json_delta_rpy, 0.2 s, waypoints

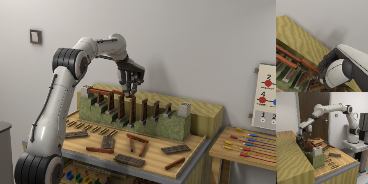R 820 114 1038, 3 -8 -100, 100 -2 3, 2, tips 21 53 176, 33 77 178, 9 77 177, -14 61 79, -31 59 72. Base. Camera -714 -717 1597, 85 43 -30, 46 -89 3

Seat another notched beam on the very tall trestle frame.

{"arm": {"position": {"x": -1.1, "y": -0.4, "z": 5.3}, "rotation": {"roll": -0.7, "pitch": 0.1, "yaw": 0.0}, "grip": 0.00, "thumb": {"thumb_x": 1.8, "thumb_y": 16.9, "thumb_z": -5.8}, "index": {"index_x": -0.7, "index_y": -7.8, "index_z": -3.0}, "middle": {"middle_x": -0.7, "middle_y": -9.7, "middle_z": -5.0}, "ring": {"ring_x": -0.2, "ring_y": 0.4, "ring_z": -0.6}, "little": {"little_x": 0.7, "little_y": -0.5, "little_z": 0.7}}, "base": {"forward": 0.0, "left": -0.1, "turn_left": 0.0}}
